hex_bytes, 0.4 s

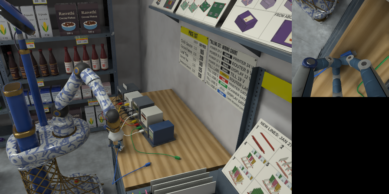R -183 918 1107, 4 99 16, 94 -9 33, 6, tips 0 -6 135, 5 3 144, -20 0 148. Base. Camera 1790, -1 46 89, 100 2 0

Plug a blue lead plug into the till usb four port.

82A8227F68D268D7FEDE68007468208D08A37D5807873778800800800
